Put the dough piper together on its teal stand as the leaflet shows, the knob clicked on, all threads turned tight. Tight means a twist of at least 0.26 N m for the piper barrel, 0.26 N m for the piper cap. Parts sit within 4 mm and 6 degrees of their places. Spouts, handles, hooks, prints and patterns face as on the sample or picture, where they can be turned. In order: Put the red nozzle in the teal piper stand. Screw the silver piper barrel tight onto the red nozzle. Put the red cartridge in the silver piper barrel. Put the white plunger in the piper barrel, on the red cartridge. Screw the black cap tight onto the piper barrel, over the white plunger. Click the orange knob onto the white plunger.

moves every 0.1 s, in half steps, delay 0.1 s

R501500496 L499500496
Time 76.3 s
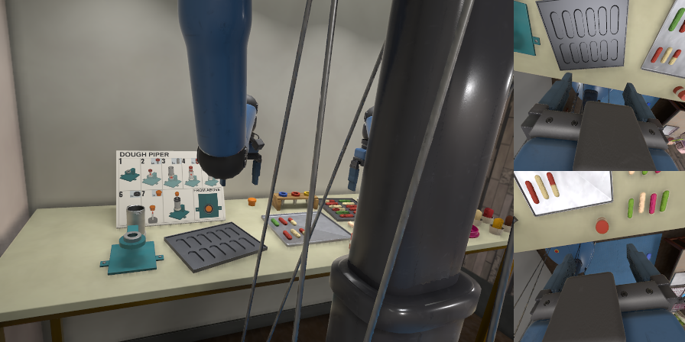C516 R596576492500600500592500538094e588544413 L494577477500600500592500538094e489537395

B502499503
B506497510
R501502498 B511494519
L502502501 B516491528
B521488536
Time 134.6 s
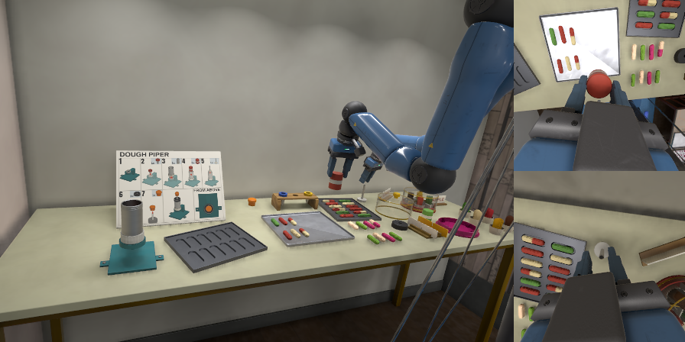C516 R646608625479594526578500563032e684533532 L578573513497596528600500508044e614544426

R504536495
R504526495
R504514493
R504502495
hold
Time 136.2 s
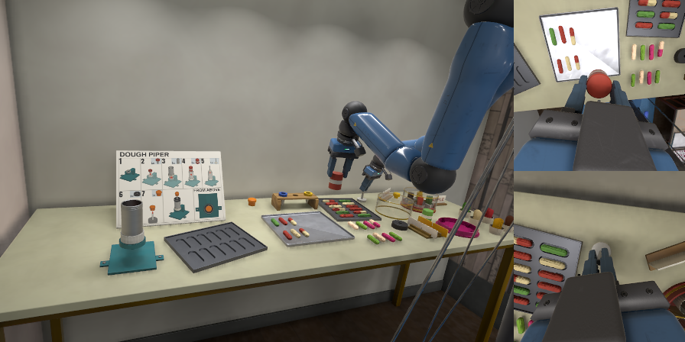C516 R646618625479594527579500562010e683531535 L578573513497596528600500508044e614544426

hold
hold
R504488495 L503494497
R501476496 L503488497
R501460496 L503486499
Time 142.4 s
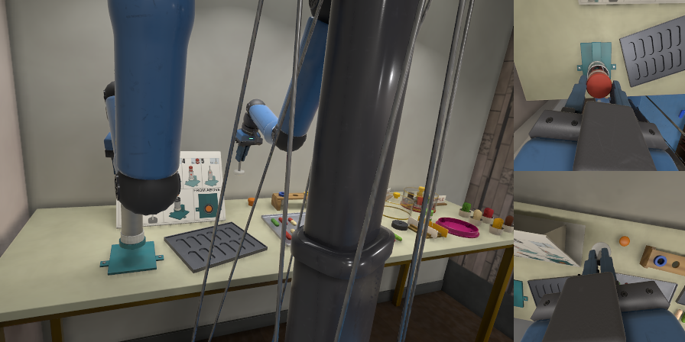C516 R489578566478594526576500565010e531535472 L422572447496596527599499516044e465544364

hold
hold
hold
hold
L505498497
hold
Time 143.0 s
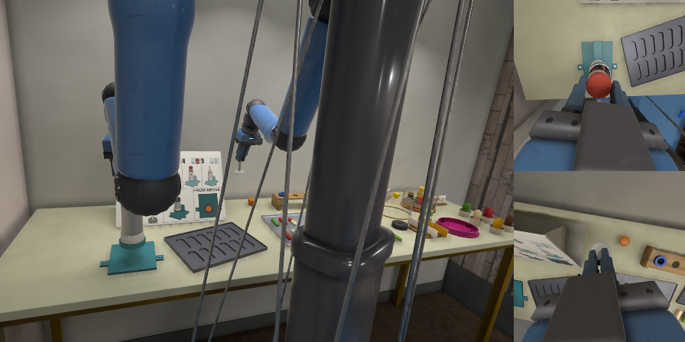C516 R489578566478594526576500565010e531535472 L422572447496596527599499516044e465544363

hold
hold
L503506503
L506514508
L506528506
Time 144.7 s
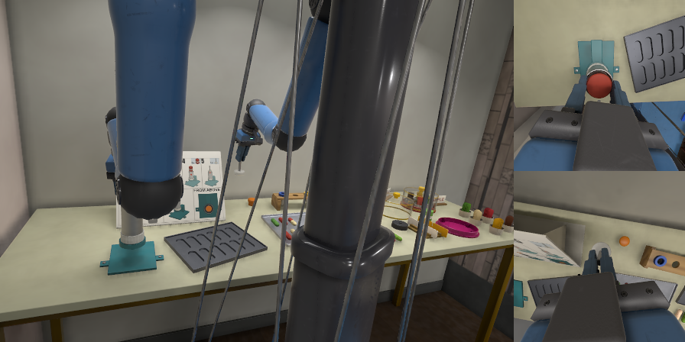C516 R489578566478594526576500565010e531535472 L422586449496596528599499516044e467545361

L503500497
hold
hold
hold
hold
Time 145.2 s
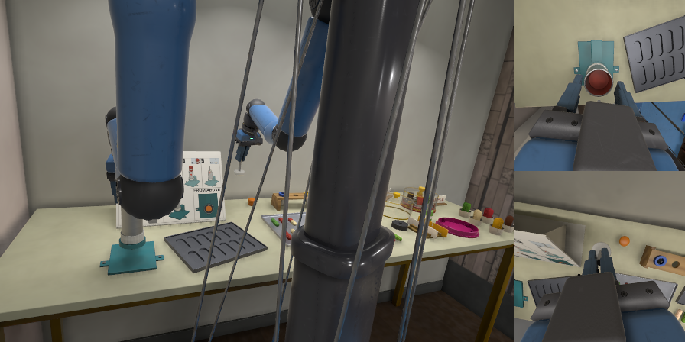C516 R489578566478594526576500565010e531535472 L423586449496596528599500516060e467545361

R502494488 L501490496
R502488473500498500500 L497480495500498500500
R503480451500496500500 L483478488500492500500
R503472430500494500500 L463482478502488501497
R500464414500490500500 L439498466504482501500
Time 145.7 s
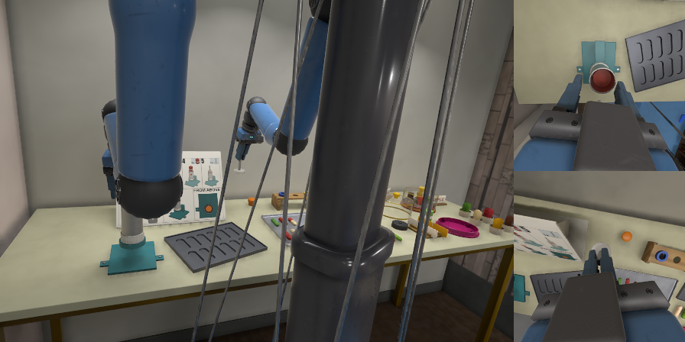C516 R489575559477594526575500566010e532537468 L419582447495596528598499520060e466545361

R495462402500488500500 L423514459503476503500
R489466396500486500500 L412524454503472503500
R480474395497484501500 L411528451505472504496
R471484397497482501500 L419530456505476504500
R465492399500478500500 L434526465503480503500
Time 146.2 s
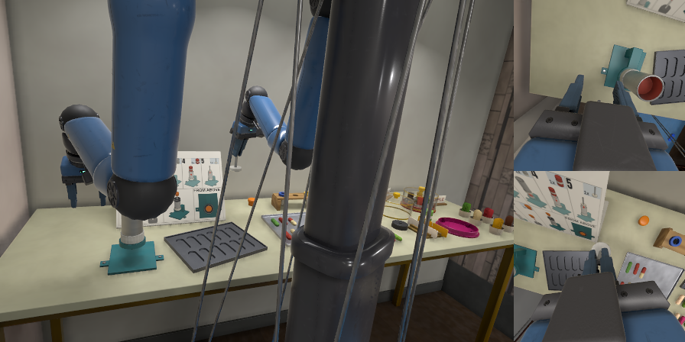C516 R486566532474594523566500575010e536543451 L397586436487595530591499541055e464545360

R456498400500476500500 L453518475501484503500
R449500402498474499500 L472512483501490503500
R444502405497472501500 L488506490
R439504406499472502500
R436506409500472500500
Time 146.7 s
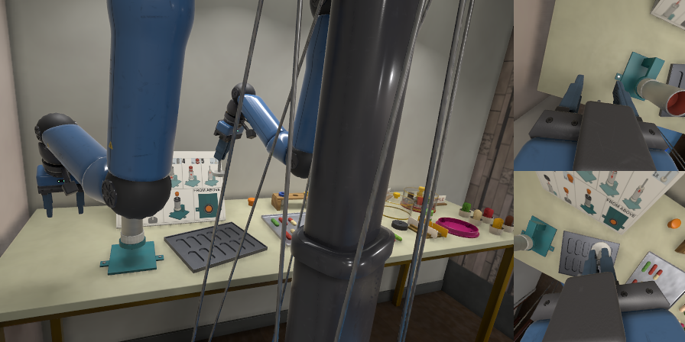C516 R472565506469594516547500588010e539545439 L388590431483594530587500550055e462545360

R431506411500472500500
R428506415499472502500
R426508416499472502500
R426508416497472501500
R426506416498472499500
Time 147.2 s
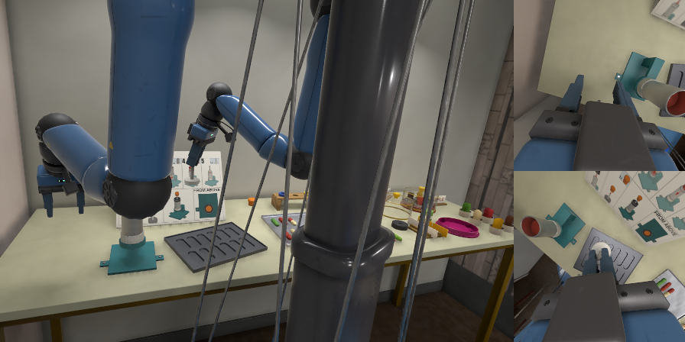C516 R453566483466594508523499597010e538545436 L388590431483594530587500550055e462545360

R426506416500472500500
R426506416499472502500
R428506415499472502500
R428504417499472502500
R434504423500474500500
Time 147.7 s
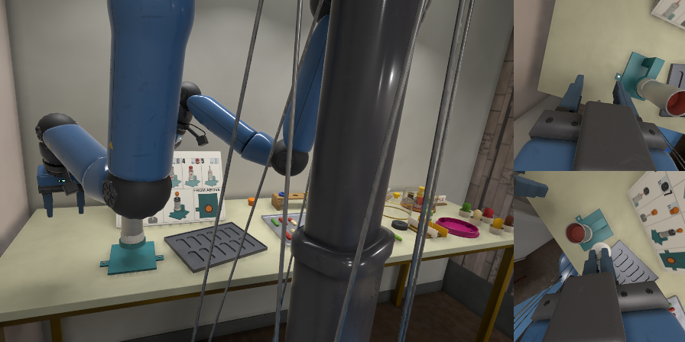C516 R433568461465594499497500600010e529544437 L388590431483594530587500550055e462545360

R445504435500478500500
R462504455499486502500
R479502473499492502500
R492500485
R500500494500498500500
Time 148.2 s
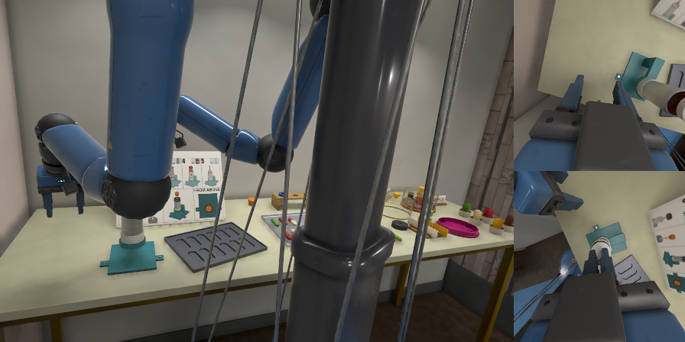C516 R421569448466594494483500598010e519541436 L388590431483594530587500550055e462545360

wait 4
L501502498
hold
hold
hold
R503512499
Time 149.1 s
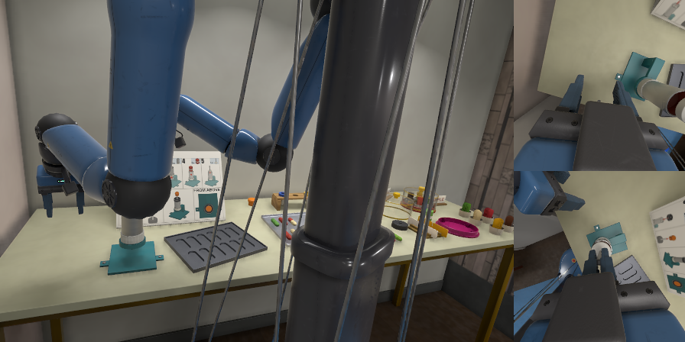C516 R421569448466594494482500598010e519541436 L387590431483594530587500550055e462545360

R503522499
R503528499
R503530499 L503500499
R503530499
R503530497
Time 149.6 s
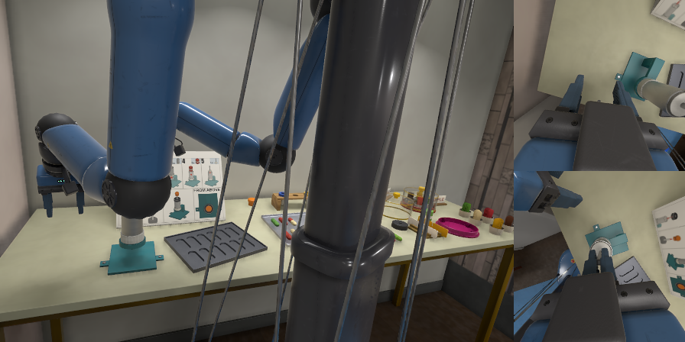C516 R421575448466594494482500598010e520542436 L387590431483594530587500550055e462545360

R503530497
R503524499
R503516499
hold
hold
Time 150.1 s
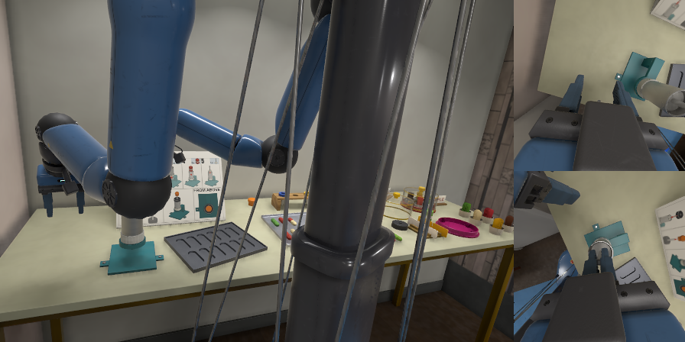C516 R421579448466594494482500598010e522542436 L388590431483594530587500550055e462544360

hold
R503508499500500500519
R503504499
hold
hold
hold
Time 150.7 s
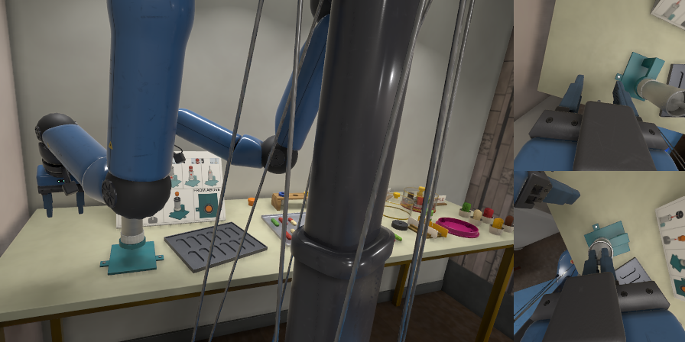C516 R421579448466594494482500598010e522542435 L387590431483594530587500550055e462545360

R501500496
hold
hold
hold
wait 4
R503490497 L501490498500498500500
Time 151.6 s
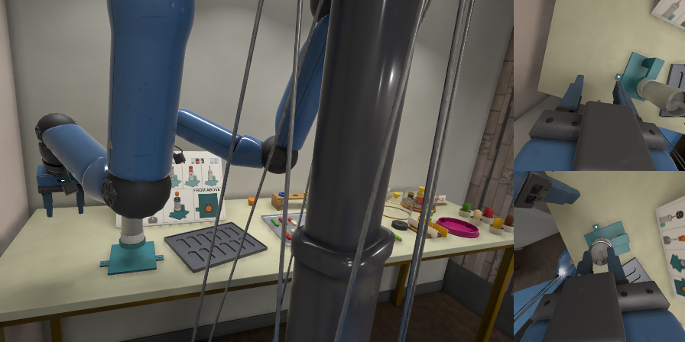C516 R421579448466594494482500598029e522542435 L387590431483594530587500550055e462545360

R503476497 L501478498500496500500
R503458497 L503456497500494500500
R503444499500500500503 L503436497500492500500
R503446499 L501416498500490500500
R501460496500500500520 L501408498500488500500
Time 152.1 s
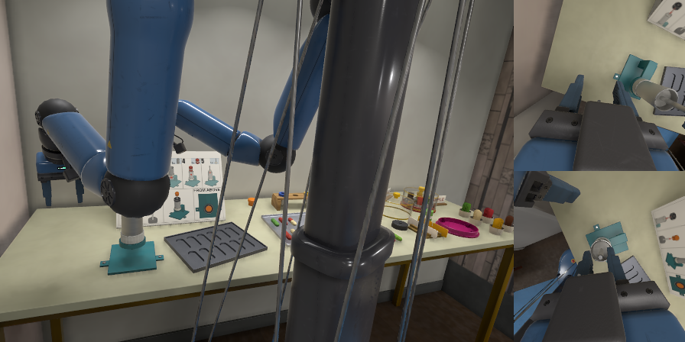C516 R422571448466594494482500598029e520542436 L387580431481594529584500554055e461544361

R501480496 L501414498500488500500
R501492498500500500537 L501428498500490500500
R503500499 L501450498500494500500
R503504497500500500518 L503470499500496500500
L503486499
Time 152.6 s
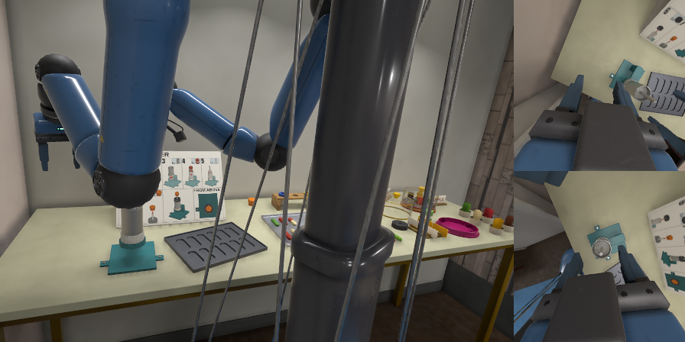C516 R422565448466594494482500598067e518541436 L387559431479594527579500562055e456543366

R503504497
hold
hold
hold
B500497497
B501491489
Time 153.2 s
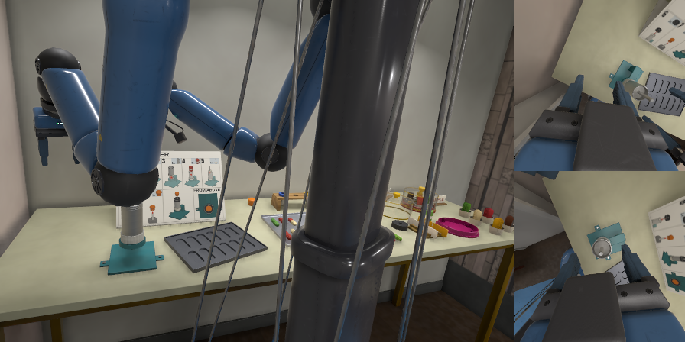C516 R422565448466594494482500598077e518541436 L387557431478594527578500562055e455543367

B502483478
B503475467
B504466457
B505459448
B505453440
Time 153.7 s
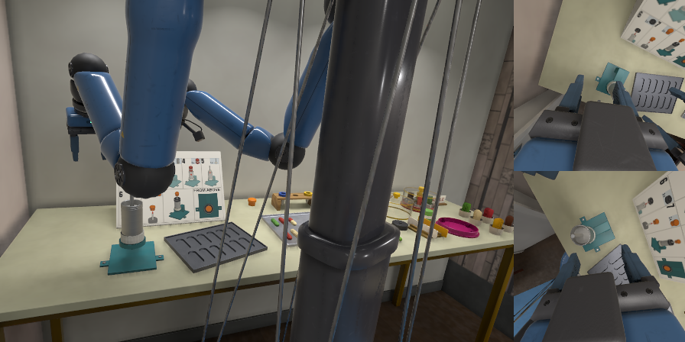C516 R435565465466594498492500600077e530541445 L399557452481594529584500554055e461543382

B504448433
B504444428
B504442425
B504441422
B504441423
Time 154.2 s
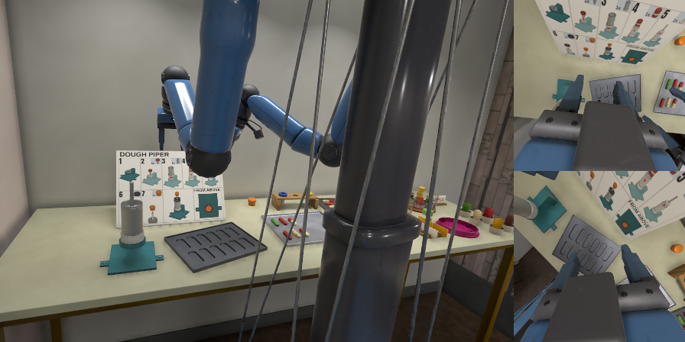C516 R480565508466594506518500598077e566541462 L442557504489594533595500531055e483543420

B505443425
B505446429
B504450434
B504455442
B504461450
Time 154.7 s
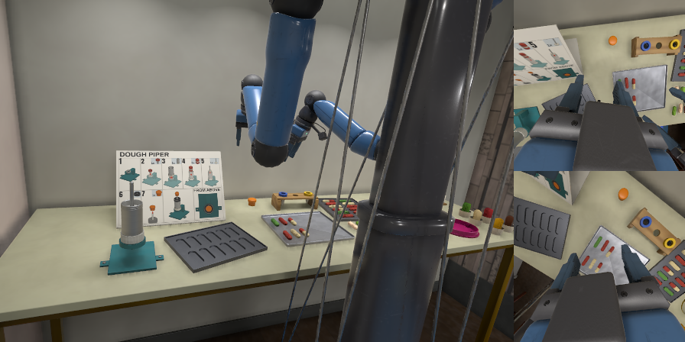C516 R539565537468594515545501590077e609541470 L501557544498594534600500503055e517543452

L496500492501500498500 B504469459
B503477469
B502486480
B501494491
hold
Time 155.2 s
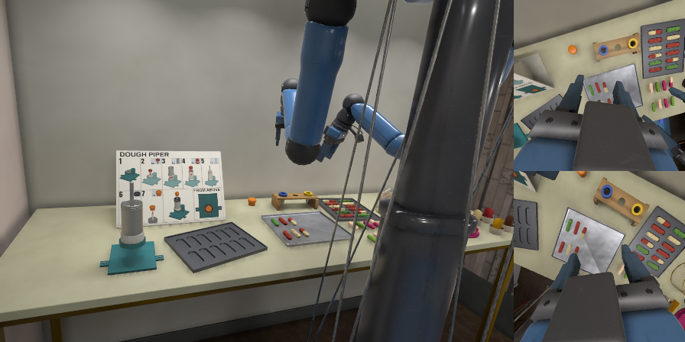C516 R572565545471594520557501582077e631541469 L536557558503594534599500489055e538543464

hold
hold
hold
hold
hold
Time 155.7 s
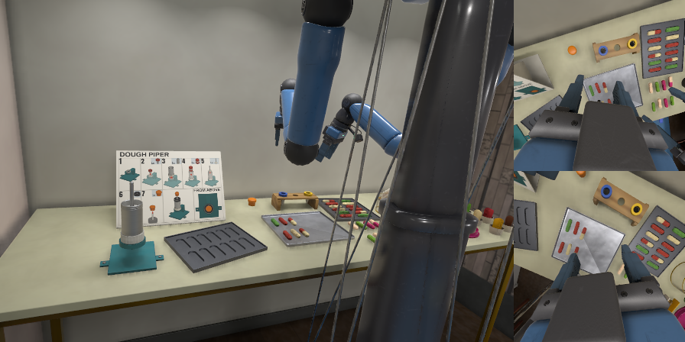C516 R571565545471594520557500582077e631541469 L534557558504594534599499489055e538543464

hold
hold
hold
R499500496 L494508500500498500500
L491520503500496500500
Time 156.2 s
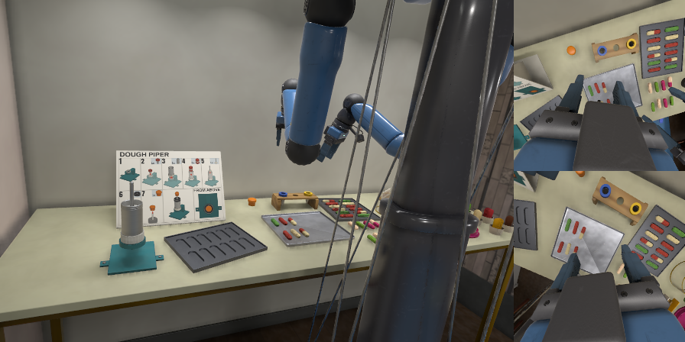C516 R572565545471594520557500582077e631541469 L535557558504594534599500489055e538543464

L484540512500494500500
L473558519500490500500
L463574524500488500500
L458582529502486501500
L455586530502484501500
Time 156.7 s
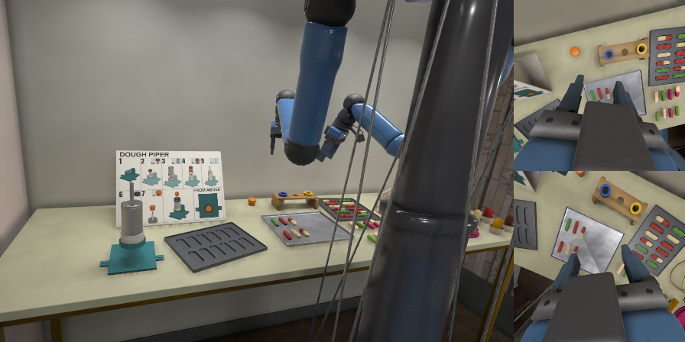C516 R572565545471594520557500582077e631541469 L529570563502594534600499496055e537543464

L455586530500484500500
L457586531500484500500
L457586531502484501500
L457586531502484501500
L457584531502486501500
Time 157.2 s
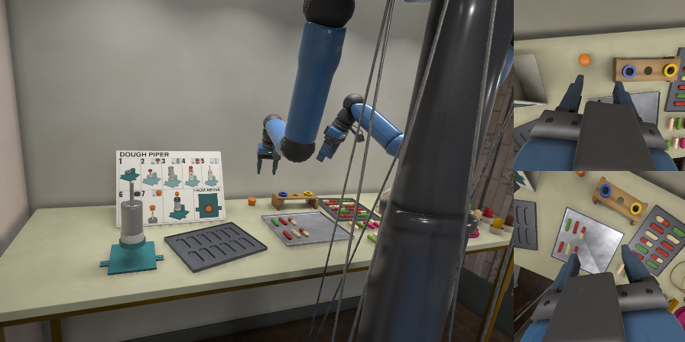C516 R572565545471594520557500582077e631541469 L517594572497594534599499511055e534541469

L461574525502488501500
L467560519502488501500
L477540512502492501500
L487524507499494502500
hold
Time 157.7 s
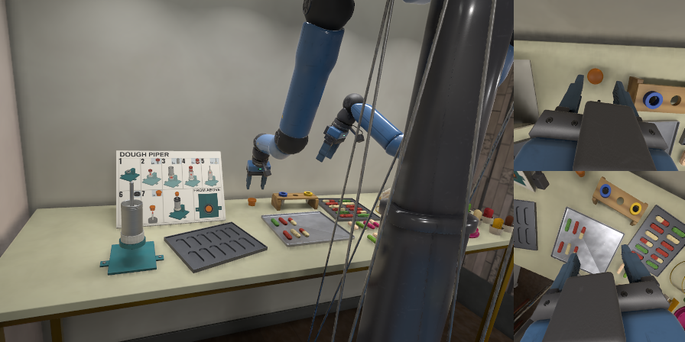C516 R572565545471594520557500582077e631541469 L508612579493594534598499521055e531538479

L499500496
hold
hold
hold
hold
L501500498
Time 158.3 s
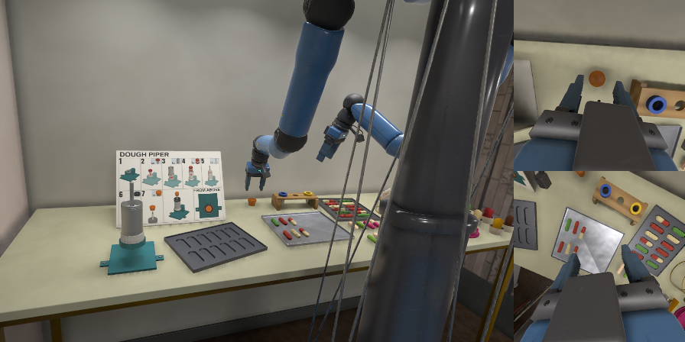C516 R572565545471594520557500582077e631541469 L507614579492594533597500523055e530537480

L500500500
hold
hold
hold
L499490496
L499478496
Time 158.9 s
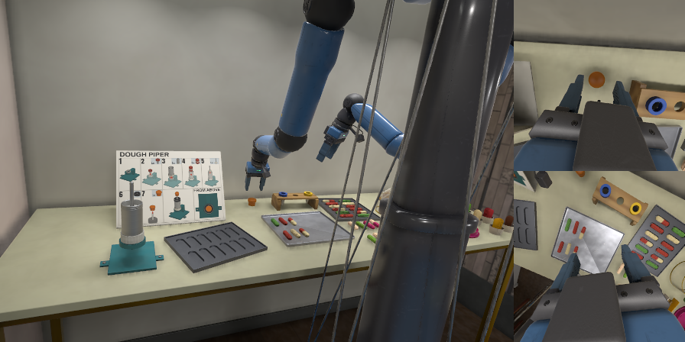C516 R572565545471594520557500582077e631541469 L507614580492594533597500523055e530537481

L499462497
L499448497
L499440497
L497444497
L497458497
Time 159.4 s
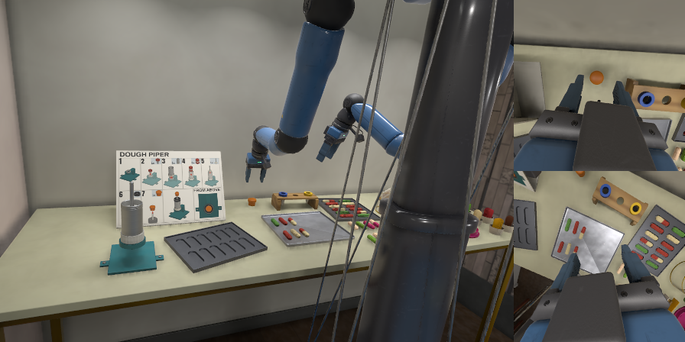C516 R572565545471594520557500582077e631541469 L507602580492594533597500523055e530538478

L499474497
L501488498
hold
hold
hold
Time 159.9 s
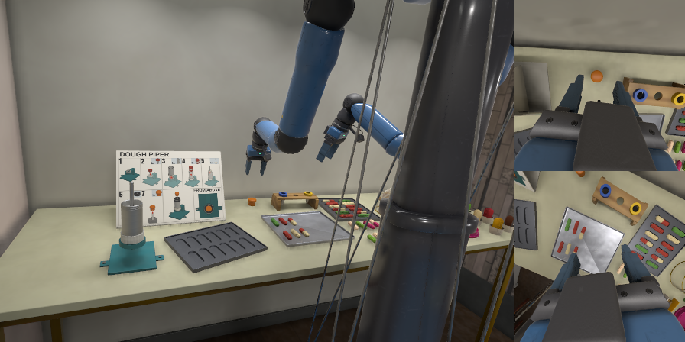C516 R572565545471594520557500582077e631541469 L506596580492594533597500523055e530538478

hold
hold
L499500496
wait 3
R501506498 L501504496
R501518498e490510524 L501518496e494502532
R499534496e490528524 L501534496e494522532
R499546496e491538522 L499546496e494530532
R499550497e493536521 L499550497e494528534
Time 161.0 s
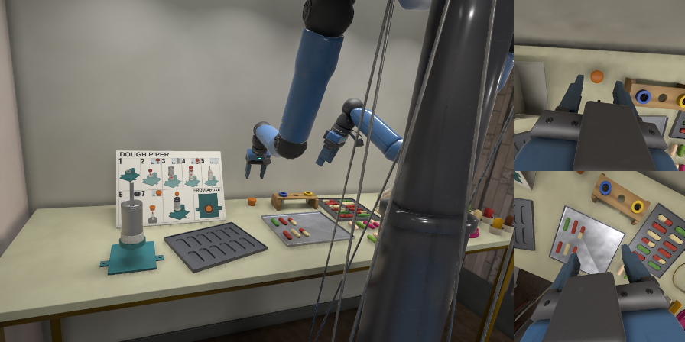C516 R572571545471594520557500582077e631545469 L506601580492594533597500523055e530542478

R501550498e493534521 L499548497e494526534
R501538498e490532524 L501536496e494526532
R499522496e490522526 L501520496e494516532
R499506496
hold
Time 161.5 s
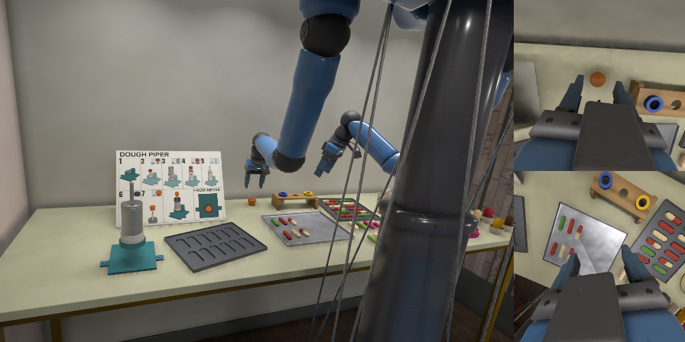C516 R572580545471594520557500582077e631556469 L506611580492594533597500523055e530553478

hold
hold
hold
L501514496
L501528496
L499546497
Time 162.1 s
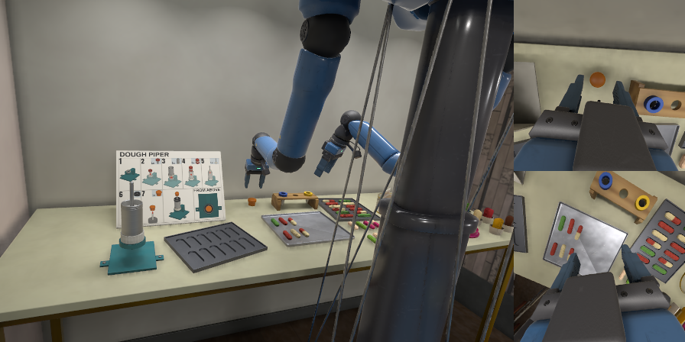C516 R572580545471594520557500582077e631556469 L506612580492594533597500523055e530553478

L499560497
L501562496
L502554494
L500540494
L500526494
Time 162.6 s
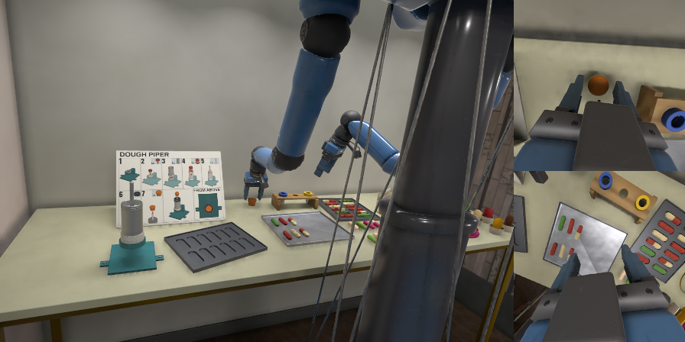C516 R572580545471594520557500582077e631556469 L506627580492594533597500523055e530551481

L501512496
L501504496
hold
L499498496500500500460
L499498496500500500460
L501498496502500501460
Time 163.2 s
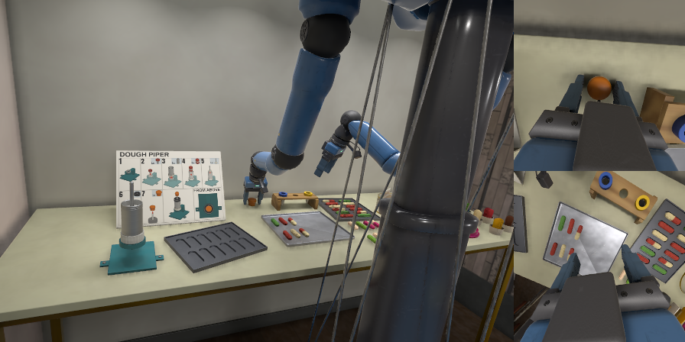C516 R572580545471594520557500582077e631556469 L506630580492594533597500523055e530551482

hold
L500500494500500500460
L500500494501500498462
hold
hold
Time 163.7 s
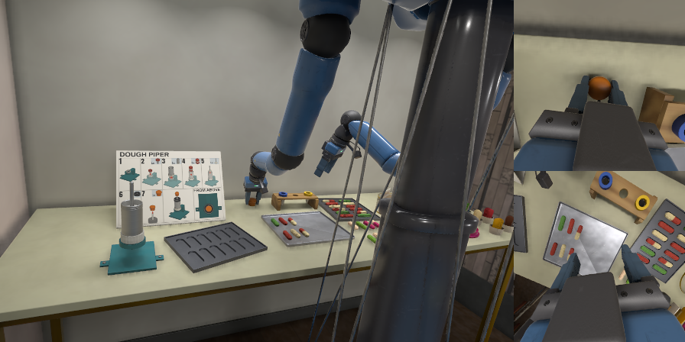C516 R572580545471594520557500582077e631556469 L506630580493594534597499523037e530551481

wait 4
L501502498
hold
hold
hold
R511506499500498500500 L501490498
R526512498499494497500 L501474498
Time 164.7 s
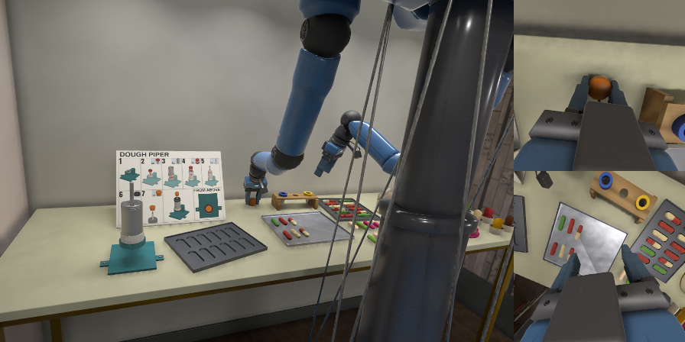C516 R572580545471594520557500582077e631556469 L506630580493594534597500523037e530551482

R549520498497488495500 L501450498
R570528497496482492500 L501426496
R589534496494478492500 L501406498
R599538498495476490500 L501398498
R602542501497476489500 L500394500
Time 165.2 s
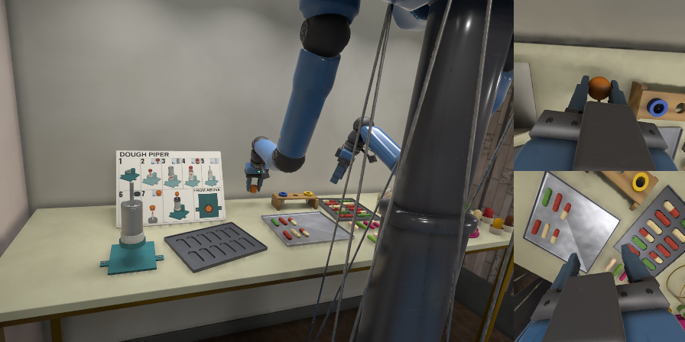C516 R590587546474596512544500590077e637557467 L506612580493594534597499523037e530553478

R602542501497476489500 L497394501
R603542499495474488500 L497392501
R602540501497474489500 L500392500
R602540501497476489500 L500392500
R604540501498476487500 L499392502
